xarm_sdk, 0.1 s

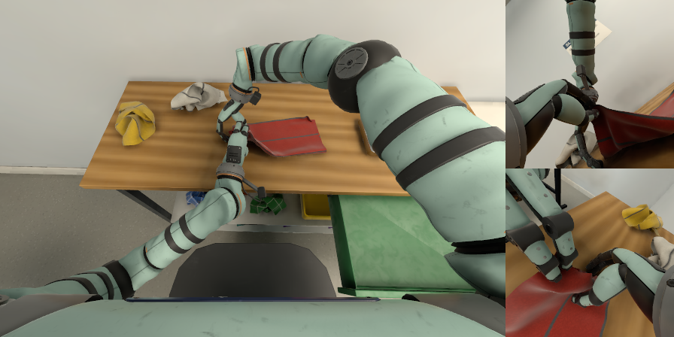R 495 50 873, -32 -28 -91, -7 96 -27, 49, tips 13 8 104, 18 70 105, 4 70 105. L 456 19 937, 86 -16 -49, -50 1 -87, 0, tips 14 -37 103, 17 -49 105, 3 -47 104. Base. Head 0 55. Camera 125 0 1356, 47 0 -88, 0 -100 0
right.set_servo_cartesian([494.8, 50.4, 872.6, -163.6, -19.1, 178.9])
right.set_gripper_position(519)
right.move_thumb(12.6, 8.1, 104.4)
right.move_index(17.9, 70.2, 105.1)
right.move_middle(3.5, 69.6, 104.8)
left.set_servo_cartesian([455.6, 19.5, 937.2, -119.5, -3.9, -98.4])
left.set_gripper_position(0)
left.move_thumb(13.8, -36.7, 102.5)
left.move_index(17.1, -48.7, 104.7)
left.move_middle(3.3, -47.1, 104.0)
base.move(0.0, 0.0, 0.0)
head.move(-0.1, 54.9)

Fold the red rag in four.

right.set_servo_cartesian([494.0, 49.8, 872.8, -163.8, -17.7, 182.7])
right.set_gripper_position(561)
right.move_thumb(12.6, 6.6, 104.4)
right.move_index(17.9, 72.2, 105.1)
right.move_middle(3.5, 74.2, 105.3)
left.set_servo_cartesian([455.8, 19.5, 937.3, -119.5, -4.0, -98.3])
left.set_gripper_position(1)
left.move_thumb(14.0, -43.2, 100.2)
left.move_index(17.4, -41.6, 102.5)
left.move_middle(3.6, -45.5, 103.3)
